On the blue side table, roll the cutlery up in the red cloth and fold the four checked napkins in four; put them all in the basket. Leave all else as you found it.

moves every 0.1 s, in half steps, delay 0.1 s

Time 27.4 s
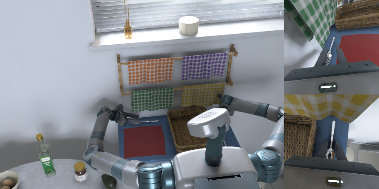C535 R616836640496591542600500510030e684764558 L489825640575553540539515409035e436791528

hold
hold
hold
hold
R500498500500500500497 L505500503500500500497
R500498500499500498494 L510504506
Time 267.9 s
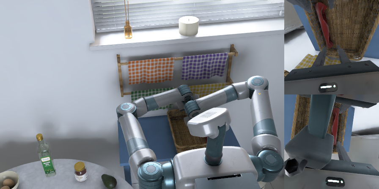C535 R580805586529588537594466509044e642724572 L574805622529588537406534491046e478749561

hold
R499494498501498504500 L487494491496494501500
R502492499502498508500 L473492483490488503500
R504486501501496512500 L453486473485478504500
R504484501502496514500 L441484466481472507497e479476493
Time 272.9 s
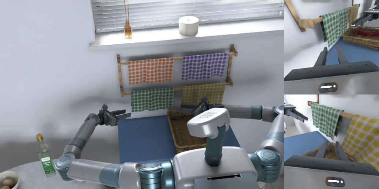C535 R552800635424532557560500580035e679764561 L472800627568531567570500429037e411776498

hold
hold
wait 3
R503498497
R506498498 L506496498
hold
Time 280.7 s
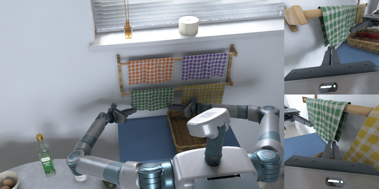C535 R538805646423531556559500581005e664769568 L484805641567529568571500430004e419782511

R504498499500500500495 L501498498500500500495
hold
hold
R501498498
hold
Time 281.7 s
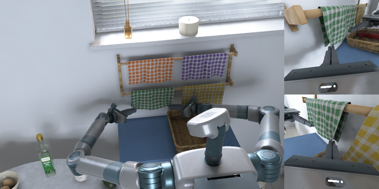C535 R538805646423531556559500581002e664768568 L484805640567529568571500430002e419782511

hold
hold
hold
hold
R502492485494502500500 L502490485496498501500
R504486470489502499500e507466502 L502484470490496501500
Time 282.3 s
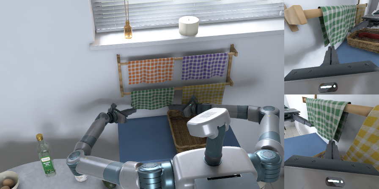C535 R538805646423531556559501580002e664768568 L484805640567530568571499430002e419782511

R503474449481504499500e511444503 L501474450481494499500
R504468437476506496500 L502466437475494499500
R504466431472508495500 L500464430471494500500e464420468
R504464429470508496500 L500462430471494500500e469422471
R502464429470506496500 L500462430470494498500e473428470
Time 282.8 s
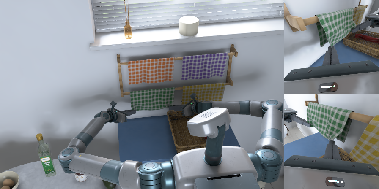C535 R538799634427542554563512576002e666756568 L483799628564541566575488435002e411767504

R502462431470506498500 L500460432470492498500e477436469
R501462434468506496500 L498460432468492498500
R501458434468508496500 L499458434466492499500
R499456436465508495500 L500456438464492497500
R497456436465508495500e482414496 L498456438464492497500
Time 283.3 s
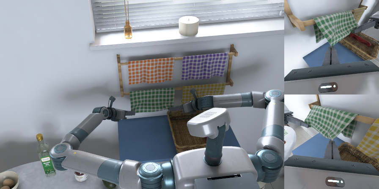C535 R538792621430553548567526569002e667743568 L483792616561552560578474443002e407757498

R496454441464508495500e482416495 L498454440464492497500
R495454441464508497500e481422493 L498454440464492497500
R496454441464508497500 L496452441464492497500
R496454441466508497500 L496452441464492497500
R496454439465508495500 L496454441465492499500
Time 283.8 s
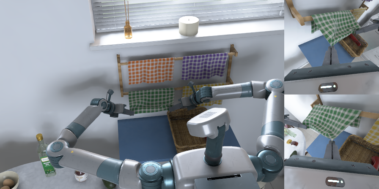C535 R537782608435567535572542555002e663724566 L481782602558566547581458458002e406747494

R494456439465508495500 L496454441465492499500
R493456438464508495500 L496456439465490499500
R493456438464508497500 L495454437464490497500
R494454433464508497500e484468494 L497454435464490497500
R494452431466508497500 L496452433464492497500
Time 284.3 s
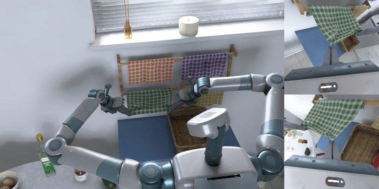C535 R535774597438576522576551540002e661717565 L480774591557575534582449475002e406743494

R494450431466508497500 L496452433464492497500e505466505
R494452431465508495500 L494452431464492497500
R494456431464508495500 L494456431464492497500
R493464429464508495500 L491462430465492499500
R491472428466508497500 L491470430465492499500
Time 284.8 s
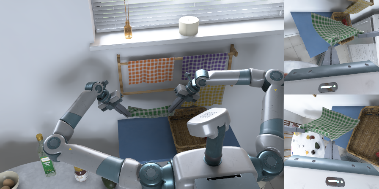C535 R533764582442581506580556521002e657710564 L478764577557581517582444494002e406737492

R489482428470508498500 L489480428468492498500
R484492424479506499500e481486499 L484492424477494498500
R478502419e478478496 L478500419
R473510416 L474510418
R473516422 L472516420
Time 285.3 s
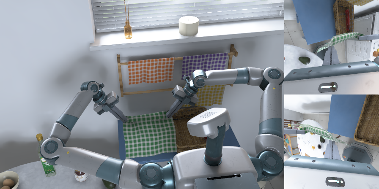C535 R530762567443582495581558508002e654707564 L475762562557582506582443508002e404736487

R479522437 L476524436
R483532453 L483532453
R491550467 L492548469
R494564477 L496562478
R498564486e485518512 L498562484
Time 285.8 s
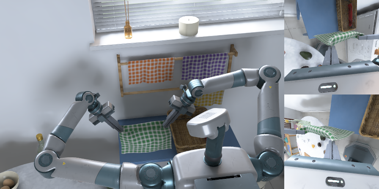C535 R525771555443582495581558508002e648705564 L470770550557582505582443508002e400742472

R500550492 L497550490
R503528495 L498530494
R503512497
L504502499
hold
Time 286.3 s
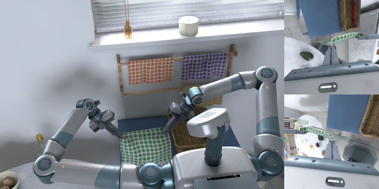C535 R525777554443582494581558508002e647707565 L469777549557582505582443508002e400744470

hold
hold
R502504485 L502502485
R502512470 L500510471
R503524458499500498500 L501522458
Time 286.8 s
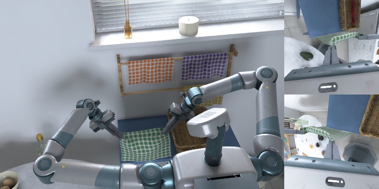C535 R525778553443582494581558508002e646706565 L470778548557582505582443508002e400745468

R503532456 L500532454
R504546468 L499546467
R502554485 L500554485
R502554501 L501554502
R502546514e491526513 L501546512
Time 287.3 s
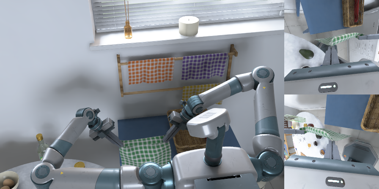C535 R525787547443582494582557508002e643707566 L469787542557582505582443508002e399747461

R500530525 L500530525
R500518537 L498516538
R498508552 L498506552
R497506565 L494504564e507490558
R495502572 L495502572e507490564
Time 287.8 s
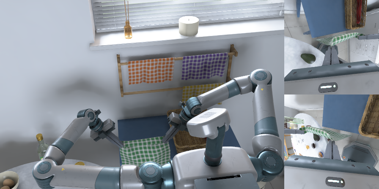C535 R524792555443582494582557508002e643712568 L469792549557582505582443508002e399748466

R495502572 L495502572e509490566
R494500568 L496502569e511492563
R495502566 L495502566e512490561
R496502563 L494502564
R496502561 L496500561
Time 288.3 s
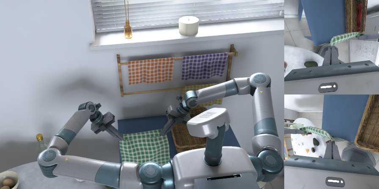C535 R522793570443582494582557508002e644719570 L467793564557582505582443508002e401746479

R496502561 L496500561
R496502561 L496500561
R496502561e488522508 L496500561
R495500559 L497500559
R497500549 L497500549
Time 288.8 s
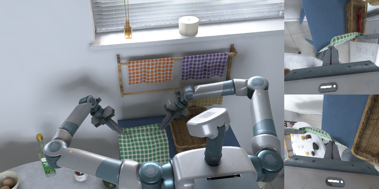C535 R521794584443582494582557508002e642726573 L466794579557582505582443508002e405744493

R499500535 L497500536
R501498518
hold
hold
hold
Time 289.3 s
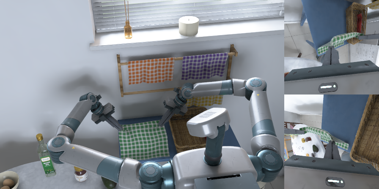C535 R521794589443582494582557508002e641727573 L465794584557582505582443508002e407744497

hold
L502498499
hold
hold
hold
